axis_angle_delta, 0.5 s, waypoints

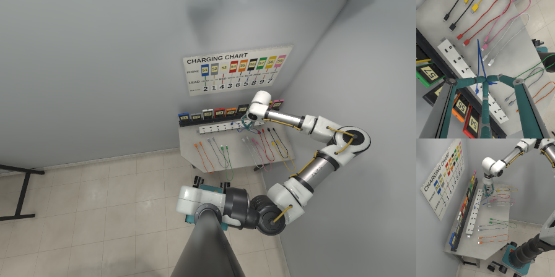R 520 -158 170, 1 0 -100, -72 70 0, 3, tips 0 -7 199, 8 5 200, -6 3 200. Base. Camera 35 3 1098, 35 8 -93, 20 -98 0

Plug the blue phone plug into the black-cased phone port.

position: -5.5 0.7 -3.9; rotation: 0.00 0.02 -1.00 19.2; gripper: 0.0; thumb: 0.0 0.1 -0.1; index: -0.2 -0.1 -0.1; middle: 0.2 0.0 -0.1
base: 0.0 0.0 0.0
